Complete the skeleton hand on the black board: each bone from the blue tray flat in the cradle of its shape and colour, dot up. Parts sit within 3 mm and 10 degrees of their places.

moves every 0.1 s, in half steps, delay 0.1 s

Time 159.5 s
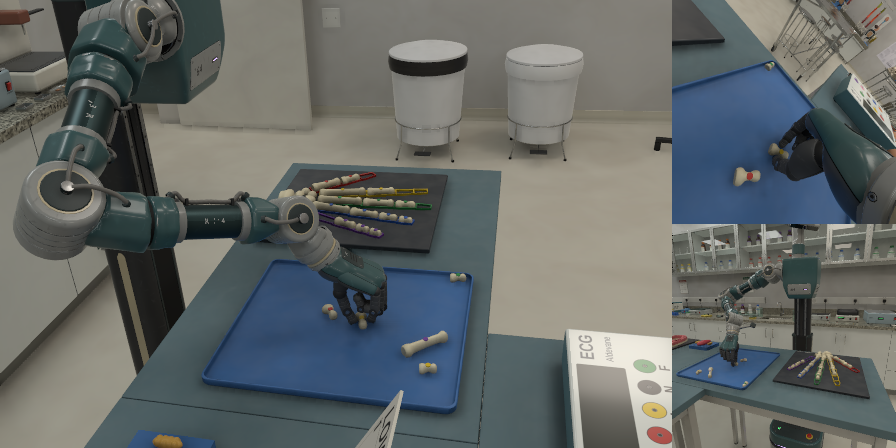C527 R499665487499600500600501507005t515532624i515561626m506543574r490540566l479539560e407590446

Rt500504500i501493500
Rt500504500i501493499
Rt500501500i501495499
Rt500505498i501492497m500500499r500500499l500500499
Rt501508497i502491497m500500497r500500497l500500497
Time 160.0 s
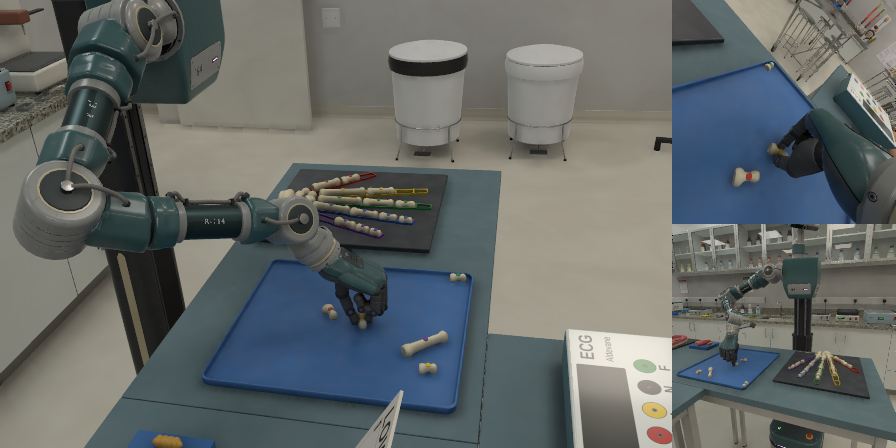C527 R499665487500600500600500507000t515534625i516556626m506543574r490540566l479539560e407590446

R497502503t501510497i501491497
R497498503m500500497r500500497l501500497
R497486503t501508498m500500497r500500497l501501498
R499470507500498500500m500500497r500500497l501501498
R504460522499492498500m500500497r500500497l500500498
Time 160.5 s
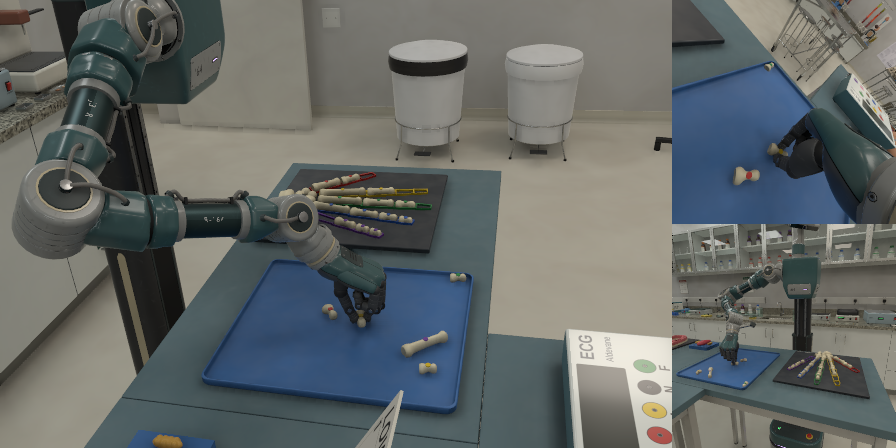C527 R499665487499600500600501507000t515535624i516555626m506543570r490540562l479540556e407590446

R508462547499484498500e519496498
R515470581500474500500m500500497r500501498l500500498e538516507
R523474608500464500500e555538519
R527482626500456500500
R528488632500454500500m500501499r499501499l500501499
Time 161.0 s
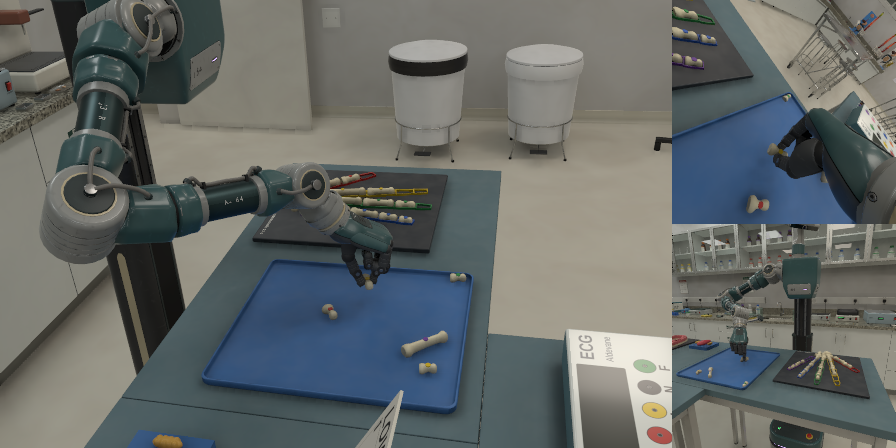C527 R502656502500600500597500524000t515535624i516555626m506544566r490541559l479540553e414592447

R526494633500454500500
R526496633500456500500
R526498633500456500500
R526498633502454499500
R526498633502454499500
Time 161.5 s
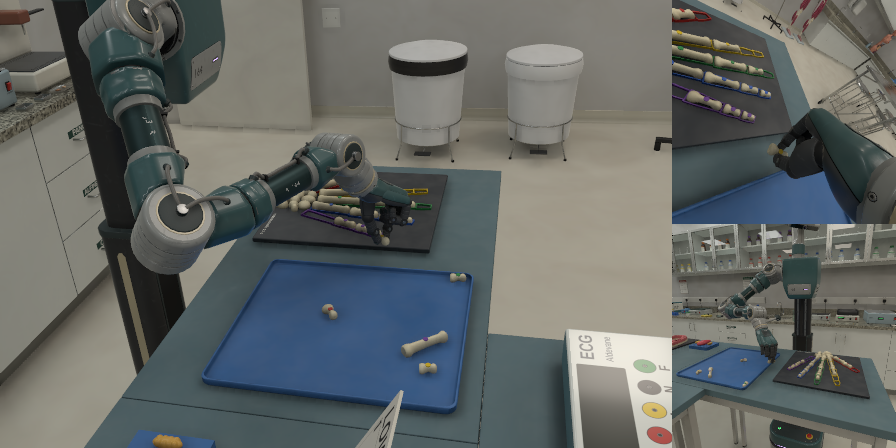C527 R511655539500600499577501564000t515535624i516555626m506545565r490541558l478541552e436606460

R525498631502454499500e597512577
R528498632500456500500
R528498632499456498500
R526500633502454499500
R525500631502454499500
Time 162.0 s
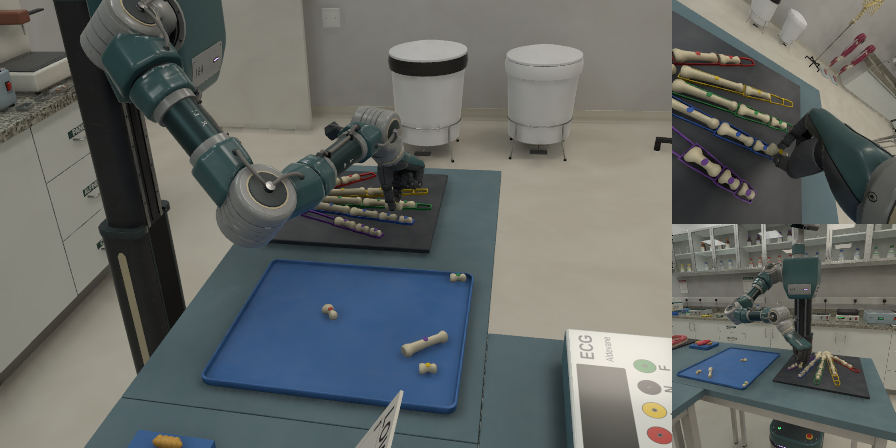C527 R519655573500600499545501589000t515535624i516555626m506545565r490541558l478541552e461610481

R524502625502458499500
R523502617501462497500
R518504591501470497500
R511506561502478499500
R504510529
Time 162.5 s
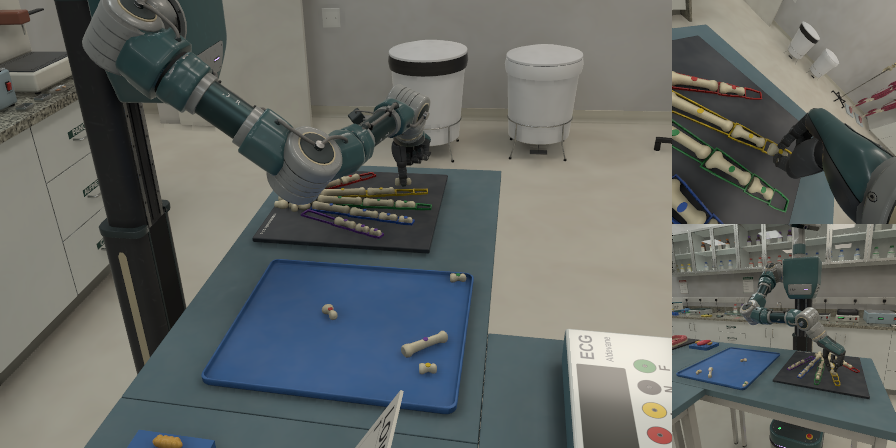C527 R525656600500600500514500599000t515535624i516555626m506545565r490541558l478541552e478607509

R502514508
hold
R497504499499500498500
hold
hold
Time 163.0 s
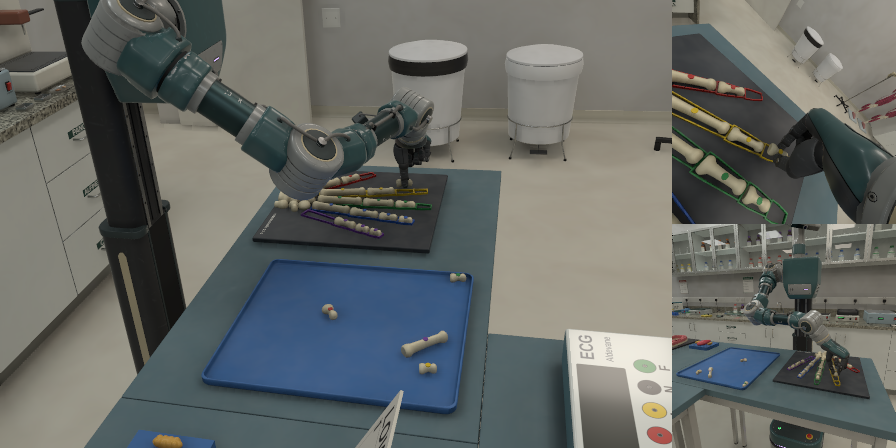C527 R526658603501600500510500600000t515535624i516555626m506545565r490541558l478541552e478607513

R499504503500498500500
R500508504500494500500
R500514504
R499516503
R498514501
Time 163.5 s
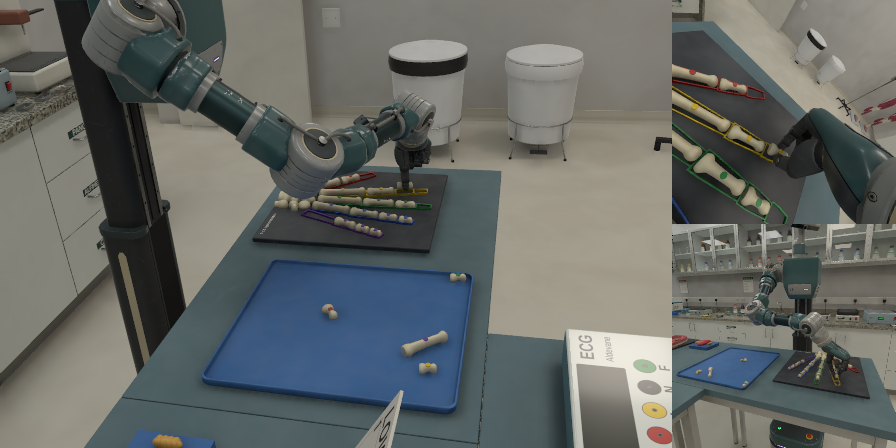C527 R526661604501600500507500600000t515535624i516555626m506545565r490541558l478541552e478607515

R498510501
hold
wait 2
Rt501504499i501496499
Rt500501500i500501500
Rt500499500
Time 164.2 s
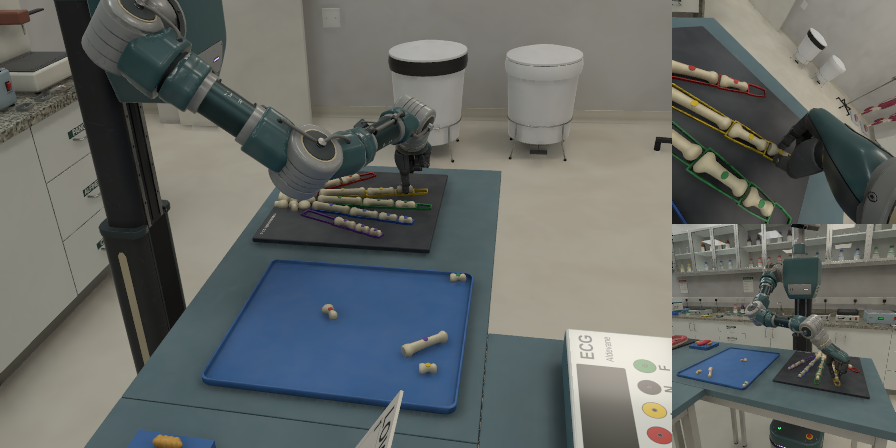C527 R526662604501600500507500600000t515535624i516555626m506545565r490541558l478541552e478608515

Rt500498500i500501500
Rt500498500i500502500
R498498501t500497500i499503500
R498484501t500492500i498512499m500499503r500500502l500499502
R498470496500502500500i499512499m500499505r501498503l501498503
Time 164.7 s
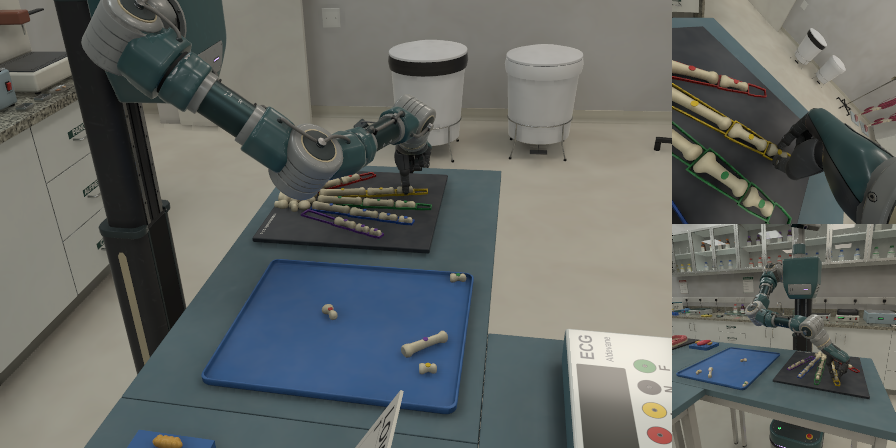C527 R526662604501600500507500600003t515532625i516556626m506545565r490541558l478541552e478608515

R497468479500512500500t500496500i499509500m500501504r500499506l500499505
R497476455501528502500i500503500m500501504
R497484418501552502500m500500502l500500503
R497488389500570500500m500500502r500500502
R496492372500580500500m500500502r500500502l501500501
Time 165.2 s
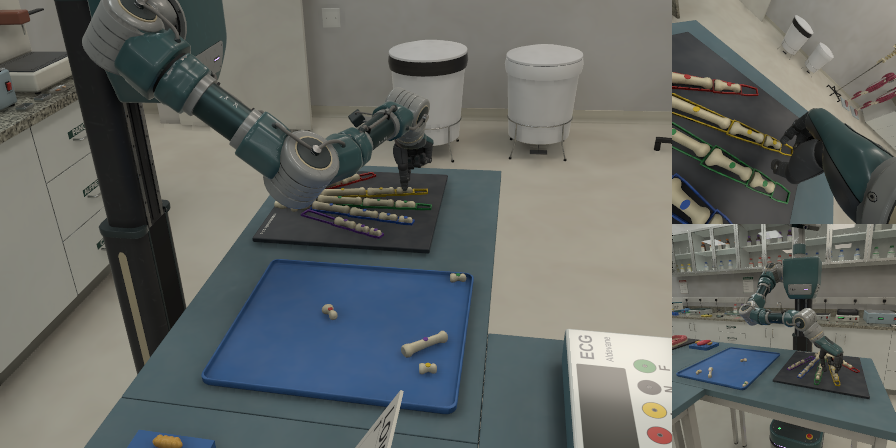C527 R526656595500600500527500596016t515526625i515568625m506544571r490540564l478540558e475608504

R495494368500584500500m500500502l501500501
R495498368499588503500m500500502
R496500367499588503500l500500501e422518437
R498502367498588501500m500500501e427516447
R498502367498588501500e432514458
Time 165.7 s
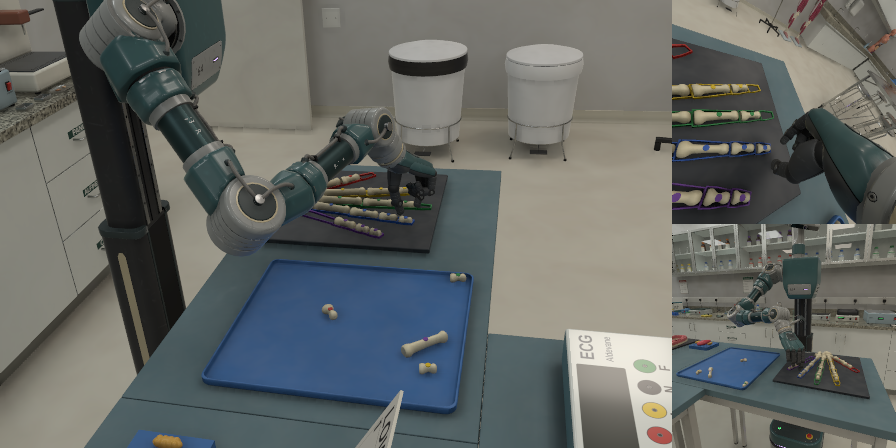C527 R524654561500600501585500552015t515526625i515568625m506544573r490540566l479539559e455614481

R496502367498588501500
R496502367496586502500
R496502367496586502500m500500501
R498502367498588501500e468504488
R498502367498588501500e478502490
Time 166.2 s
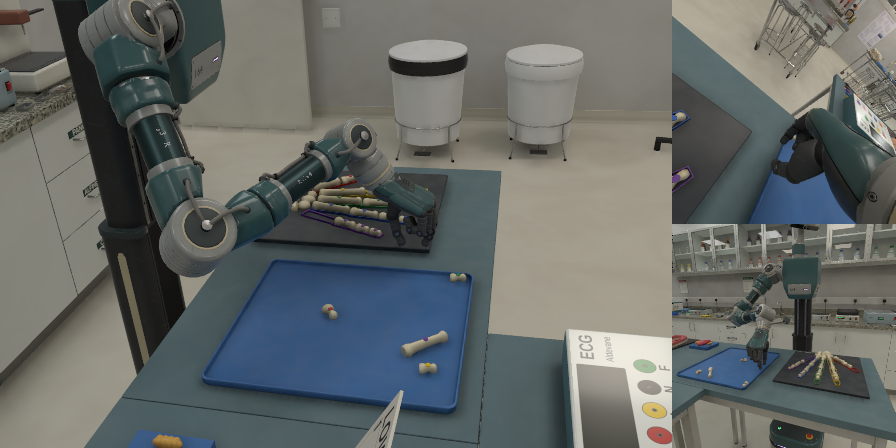C527 R523654525501600501598500478015t515526625i515568625m506544574r490540566l479539560e439617473

R497502365497588503500e487502495
R495504366497588503500e494504501
R496502367499588503500e502502504
R496504367499588503500e511500506
R496506367499586503500e521498508
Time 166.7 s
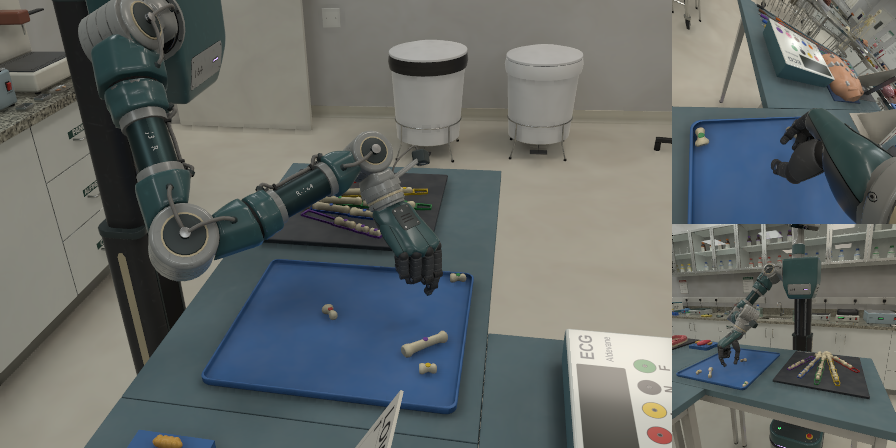C527 R522654490501600501554500416015t515526625i515568625m506544574r490540566l479539560e436618471

R497510374499584503500e527496510
R497514383499578503500
R497516411499560503500
R496518443499542503500
R496520473498522501500
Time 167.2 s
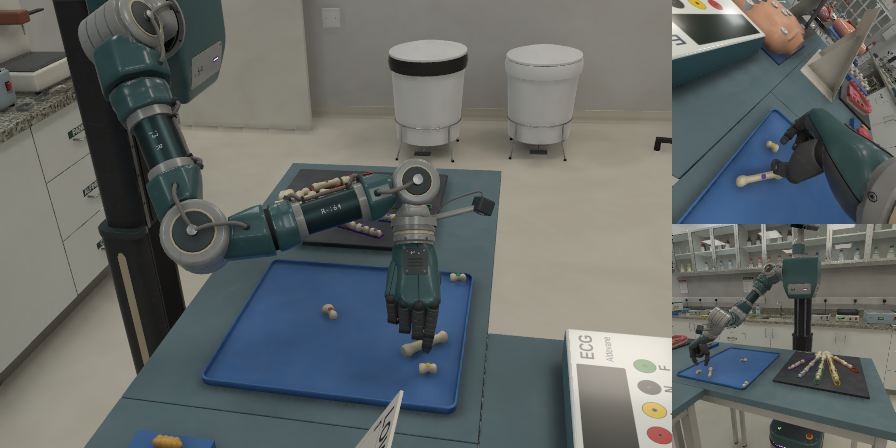C527 R522657459501600500488500401015t515526625i515568625m506544574r490540566l479539560e442617473

R497518495
R499512503500500500500
hold
hold
hold
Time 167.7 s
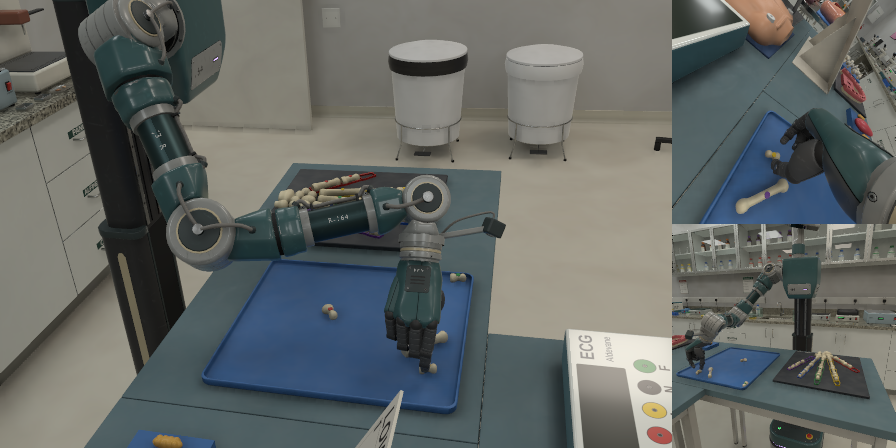C527 R521661455500600500478500402015t515526625i515568625m506544574r490540566l479539560e443617475

R501502506500492500500
R502508508500486500500
R501516506
R500522504500496500500
R499520503
R497514503
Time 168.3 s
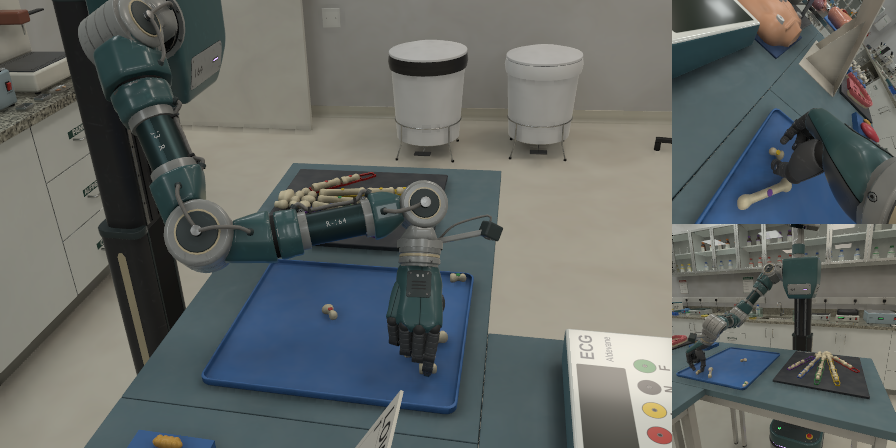C527 R522664456500600500484500401015t515526625i515568625m506544574r490540566l479539560e442618475

hold
hold
R499470503
R498440501i500499500
R500422500e507478477
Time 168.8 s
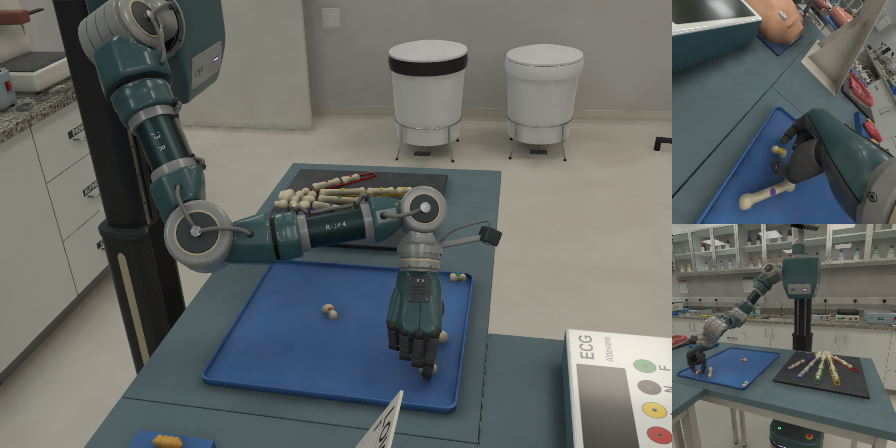C527 R522665456500600500485500401015t515526625i515568625m506544574r490540566l479539560e442618475

R499424503
R499422503
R499428503
R499452503
hold
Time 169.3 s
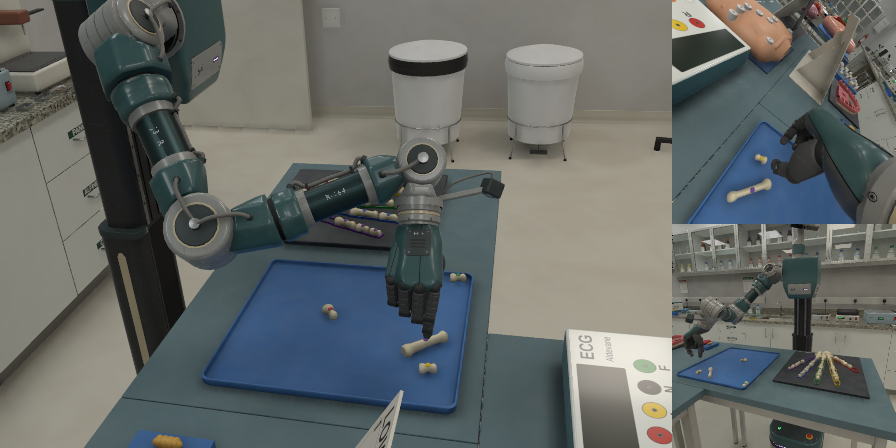C527 R522644456500600500485500401015t515526625i515567625m506544574r490540566l479539560e444613470

hold
hold
hold
R499500503501496502500
R497502503503492505500
R496506506504488509500
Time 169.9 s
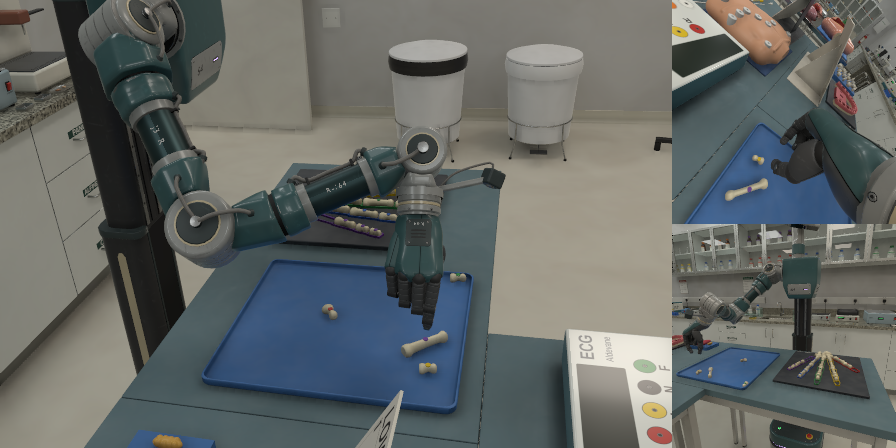C527 R522643456499600501486500401015t515526625i515567625m506544574r490540566l479539560e445612470

R494508507508484512500
R494510507512478517500
R493510508514472520500
R492512510517468523500
R491512513520462524500
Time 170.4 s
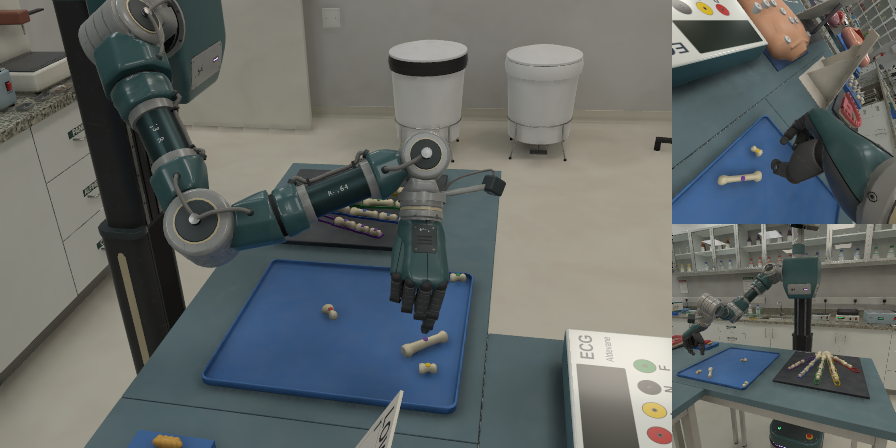C527 R520645457486599508502508400015t515526625i515567625m506544574r490540566l479539560e445611469

R491512513521458526500
R488512512523454527500
R485512511526448528500
R484510509530444526500
R484508509531442525500
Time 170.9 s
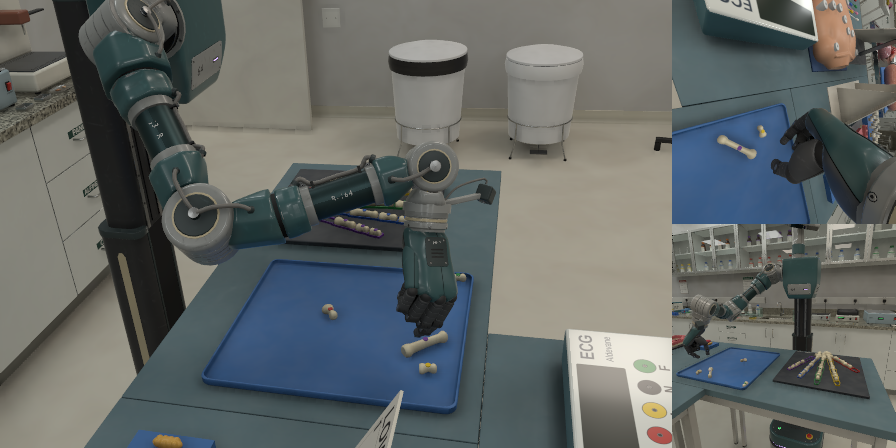C527 R517648460459590516535532412015t515526625i515567625m506544574r490540566l479539560e445608466

R484506509534440522500
R484504508536436521500
R485500505536434516500
R486498504538432511500
R488496503539432508500
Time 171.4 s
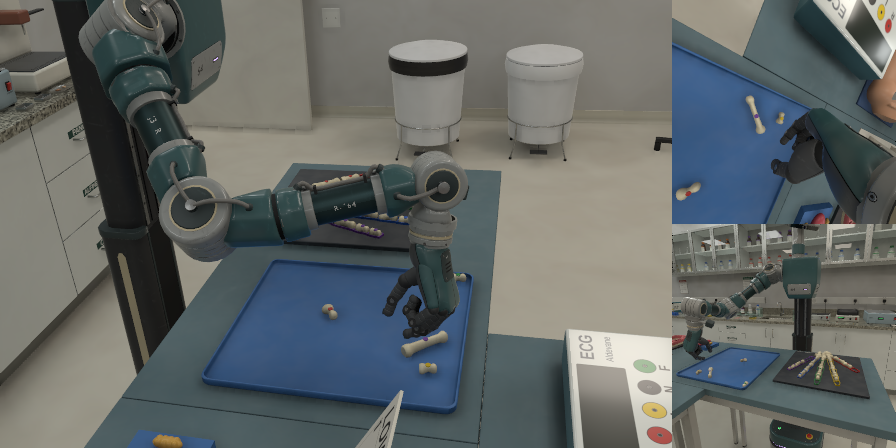C527 R512650461434575511564563455015t515526625i515567625m506544574r490540566l479539560e446604463

R489494501539432504500
R493494499539432500500e502482486
R495494498540434495500
R498492496539436489500e500482487
R502490495537438485500e501482488
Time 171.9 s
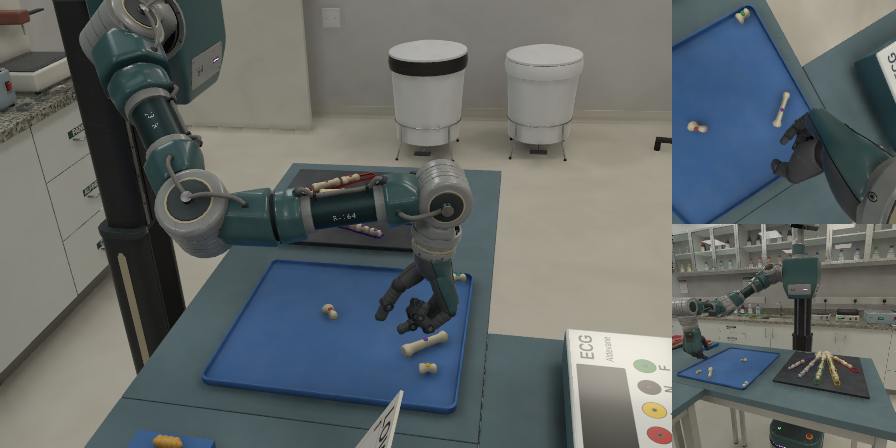C527 R510649460431572494570568522015t515526625i515567625m506544574r490540566l479539560e446601460

R504490494536440481500e501480488
R506492495534444478500e500484491
R509490496532448474500e500484491
R511490495530452473500e500484491
R511488495526456470500e500486491
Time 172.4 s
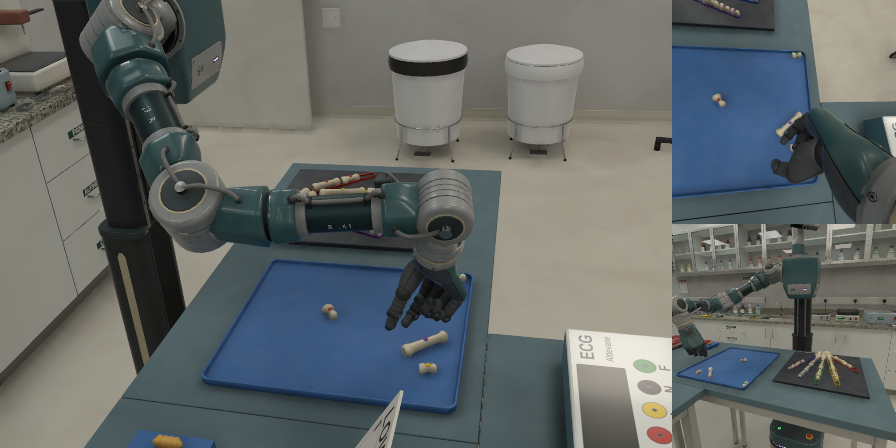C527 R512647458448584487556545569015t515526625i515567625m506544574r490540566l479539560e446596457

R514488496523460469500e501488493
R514488498520464471500e502490495
R514488496518470472500e504490494
R512488497517474475500e502490495
R512488497513478476500e503490497
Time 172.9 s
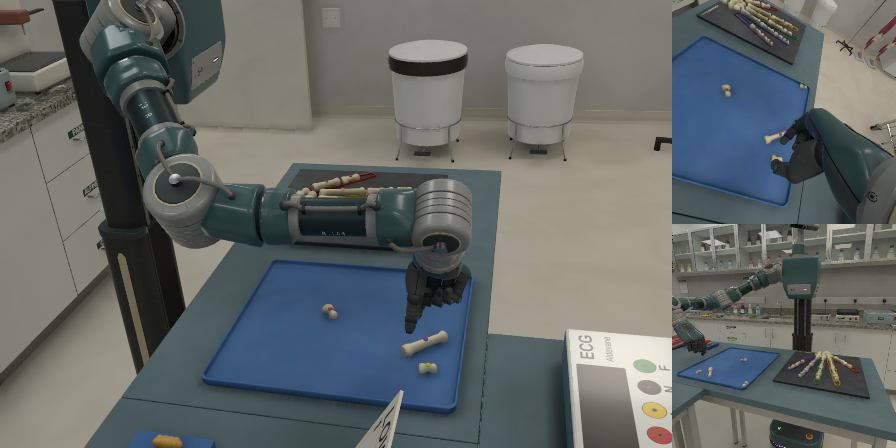C527 R517645457476597491533517593015t515526625i515567625m506544574r490540566l479539560e445593455

R510488498510480478500e504494498
R508490498507484481500e502494499
R505492502507488486500e502496499
R505494502504494489500
R501496502502496495500
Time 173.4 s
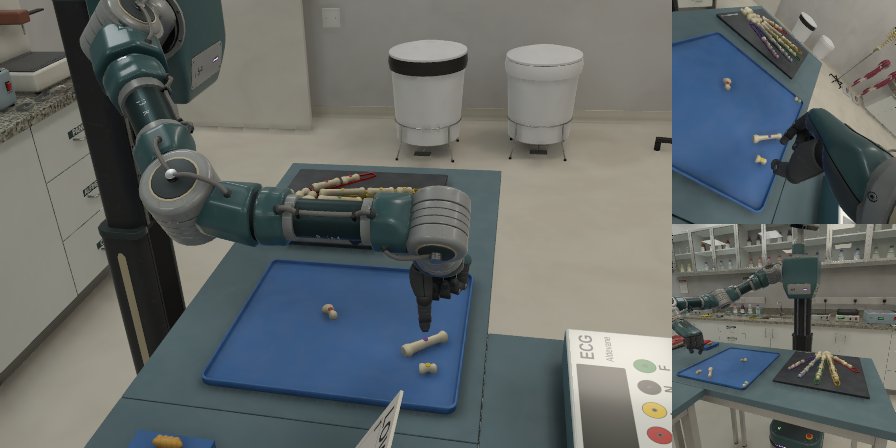C527 R522643456497600499517501599015t515526625i515567625m506544574r490540566l479539560e445592454

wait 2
R499498503
hold
R499504503
R497532503
R497560503
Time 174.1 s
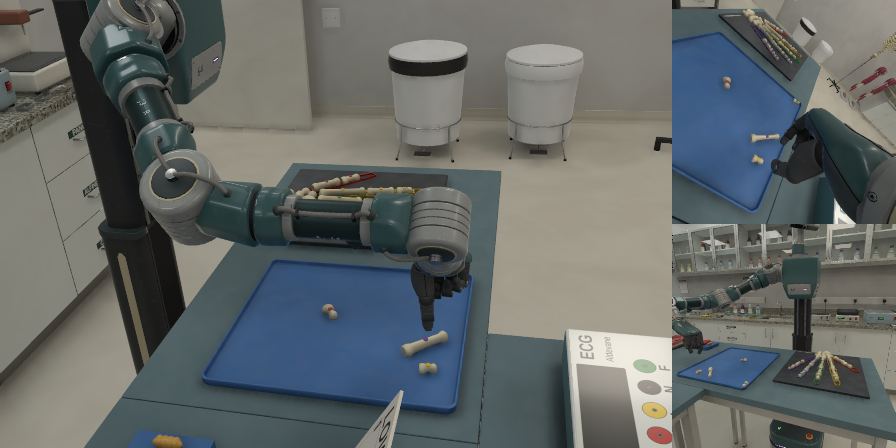C527 R522643456500600500515500599015t515526625i515567625m506544574r490540566l479539560e445592454

R498576505
R500572504499500498500
R499552503
R498528501
R496508502
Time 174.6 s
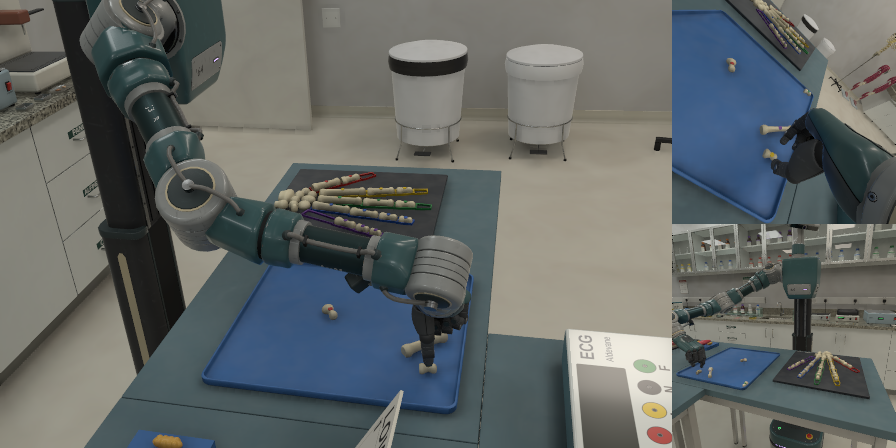C527 R522658456500600500515500599015t515526625i515567625m506544574r490540566l479539560e448597459

R497502503
hold
hold
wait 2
R497496503
hold
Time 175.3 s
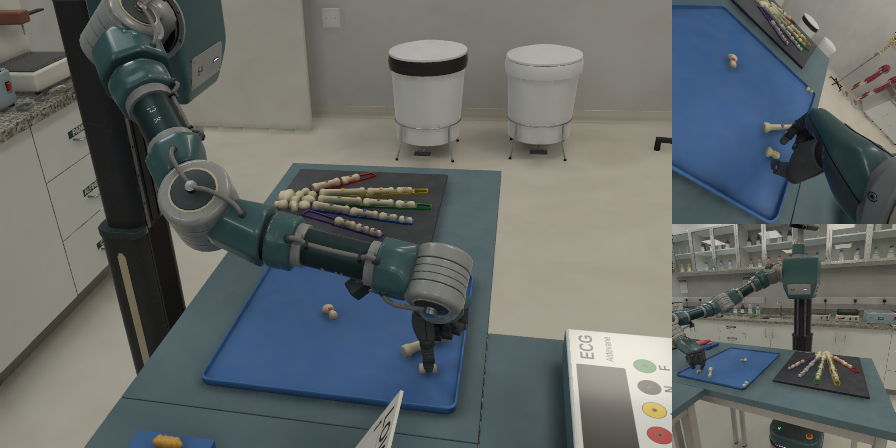C527 R522661456500600500515500599015t515526625i515567625m506544574r490540566l479539560e448597459

hold
hold
R497512503t500506500i500495500
R497526503500498500500
R497528503t500506500i500495500
R499518503t500505500i500495500
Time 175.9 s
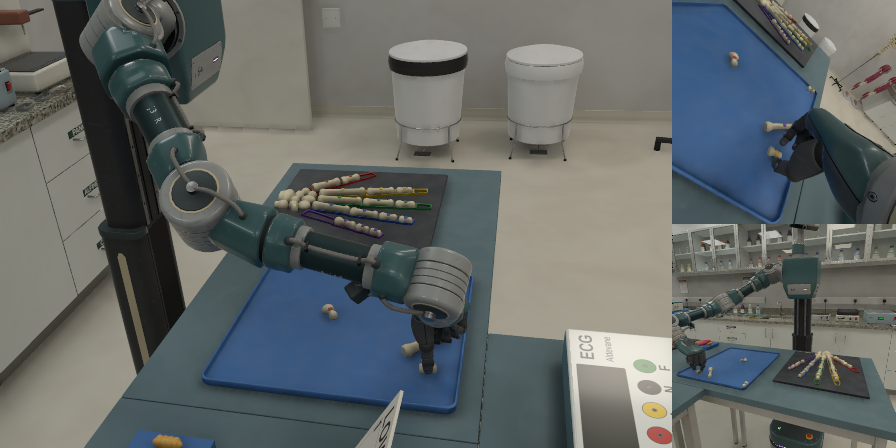C527 R522663456500600500514500599009t515530625i515564625m506544574r490540566l479539560e449598460

Rt500505500i501495500
Rt500505500i501495500
Rt500506500i501495500
Rt500506499i500495500
R497502503t500504499i500497499
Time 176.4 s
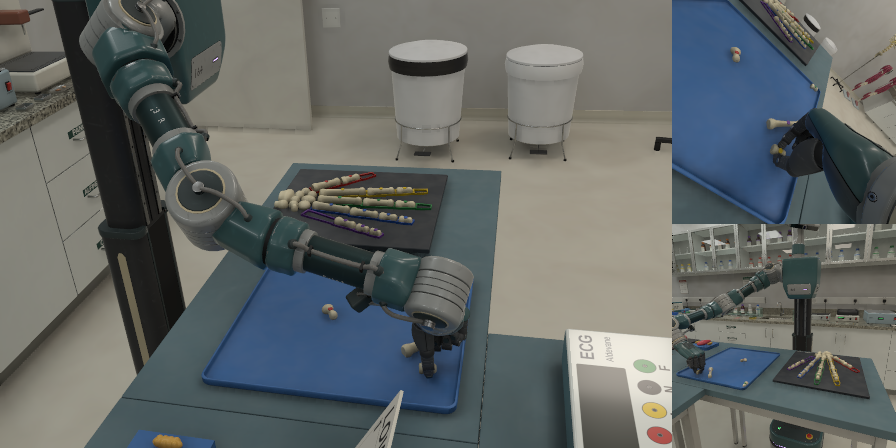C527 R522665456500600500514500599001t515535625i516558626m506544574r490540566l479539560e450599461

Rt501507497i501493497m500500498r500500498l500500498
Rt501508497m500500497r500500497
Rt500509497i501492497l501500497
Ri501493498m500500497r500500497
R497498503m500500497r500500497l501501498
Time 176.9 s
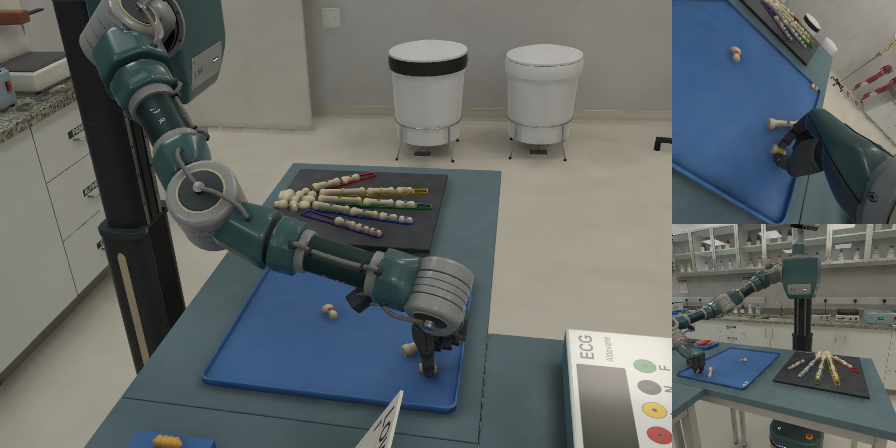C527 R522665456500600500514500599000t515536624i516556625m507544572r490540564l478539557e450599461

R497484503t501509498m500500497l500500498
R497468508m500500497r500500497l500500498
R498460525
R500464548m500500497r500501498l500501498e483496488
R503470582
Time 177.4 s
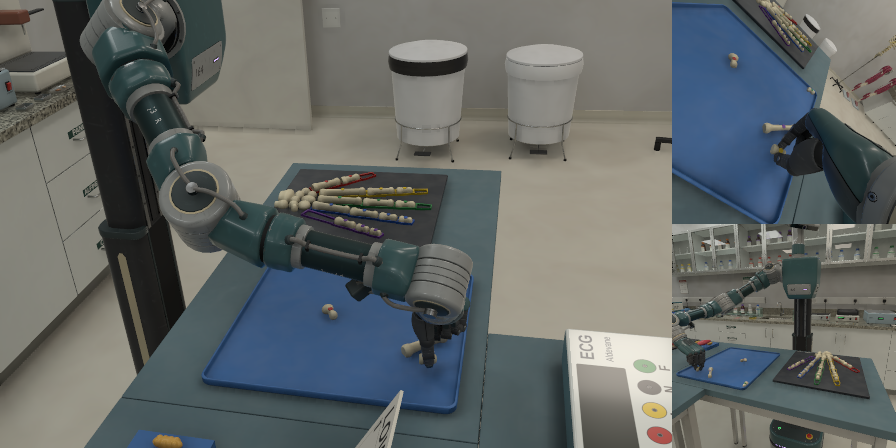C527 R522661457500600500514500599000t515537625i516557626m507544568r490540560l479540554e447598459

R506474609
R507480631501498502500m500500499r500501499
R508486637
R508494637
R505498636
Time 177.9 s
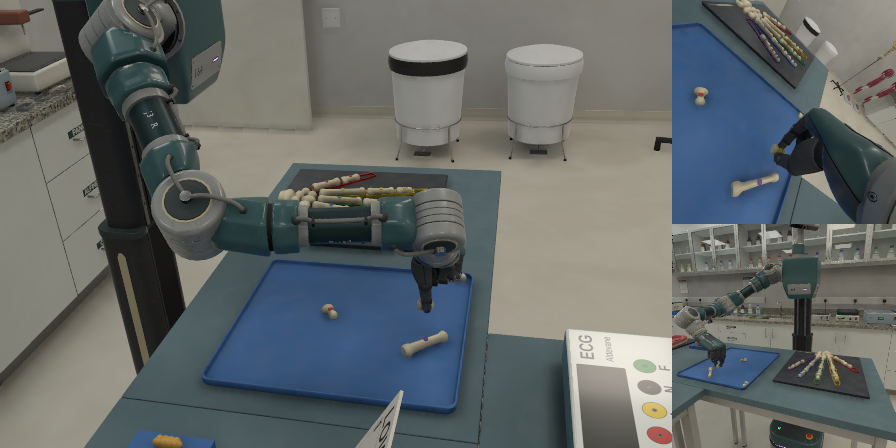C527 R525655485499600500513500599000t515537625i516557626m507544565r490542558l478541553e445602460

R507498635
R507498635501498497500
R507500635e535520543
R507498635500498500500
R507498635
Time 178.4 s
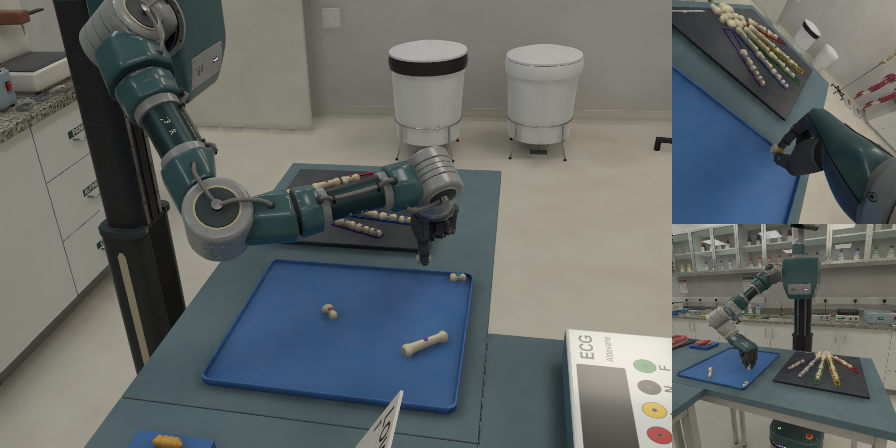C527 R527655520500600500512500599000t515537625i516557626m507544565r490542558l478541553e451608470

R508498637
R508498637
R507498635
R507498635502498499500
R507498635
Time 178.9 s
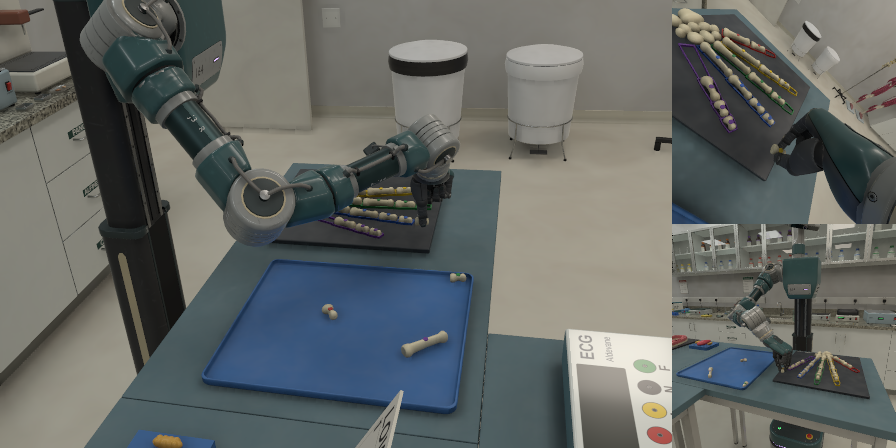C527 R530655554499600500512500599000t515537625i516557626m507544565r490542558l478541553e463613487

R507500635499498498500
R506502634
R507502631
R505502621e539472581
R501504594e538464555
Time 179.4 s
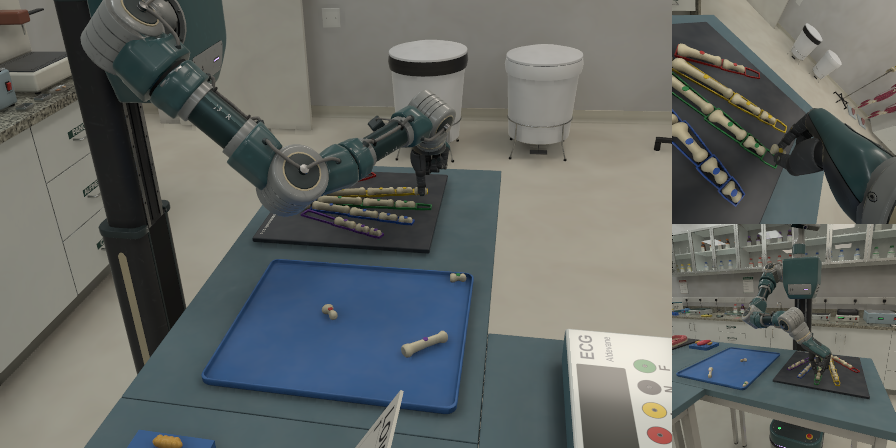C527 R533655589499600499510501599000t515537625i516557626m507544565r490542558l478541553e473613511

R503506560e530466532
R502512528502500499500e518480516
R500514509e508490503
hold
hold
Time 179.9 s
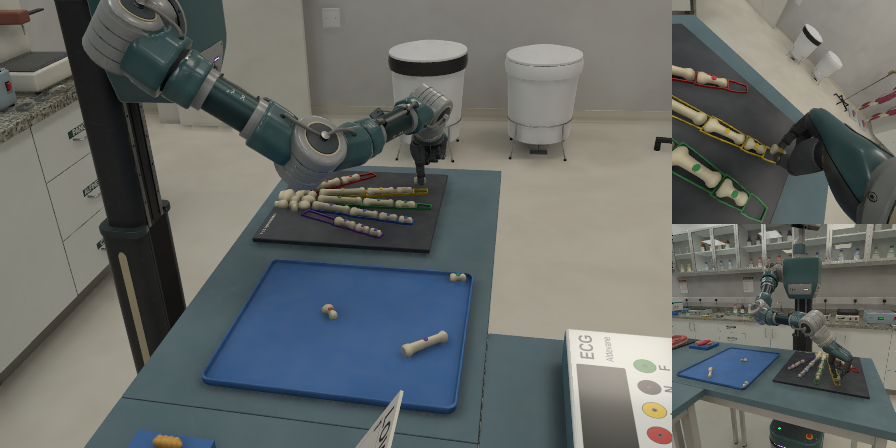C527 R534658604499600500510500599000t515537625i516557626m507544565r490542558l478541553e480606520

hold
R497500499
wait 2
R497500499
R499502498
hold
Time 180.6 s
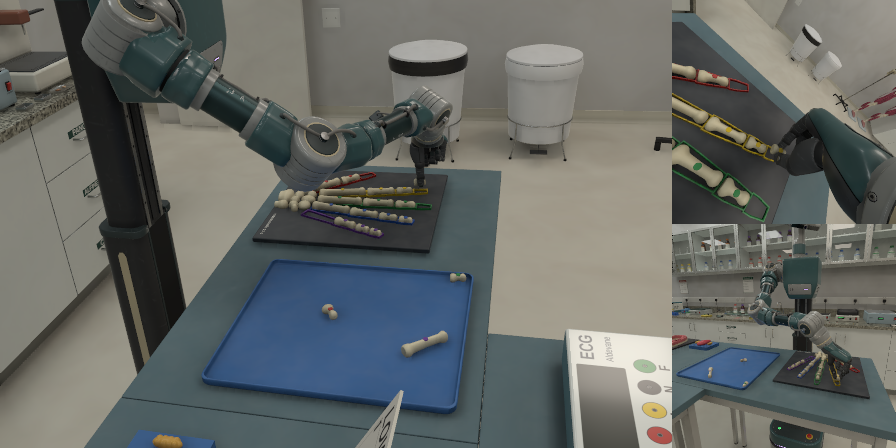C527 R534658603500600500510500599000t515537625i516557626m507544565r490542558l478541553e479606519

hold
hold
R498504501500498500500
R498508501e507492501
R498512501e508490498
R500514500e506492499
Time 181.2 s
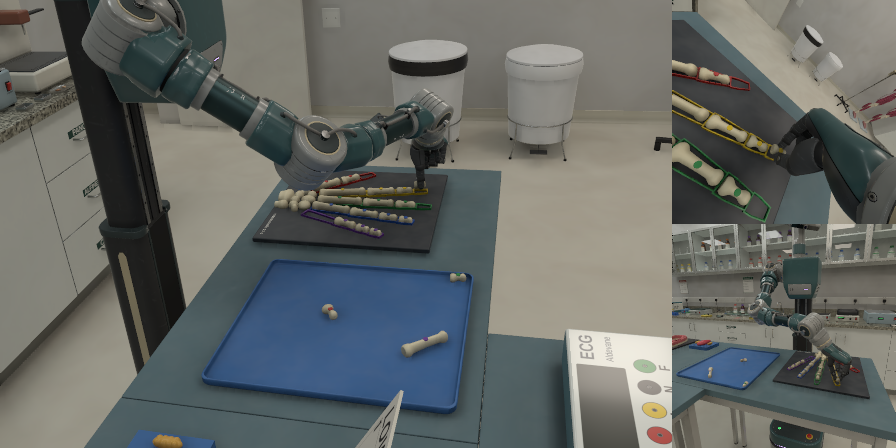C527 R534660603500600500509500600000t515537625i516557626m507544565r490542558l478541553e480606519

R497514499e504494500
R498510501e504492500
hold
R498500501
hold
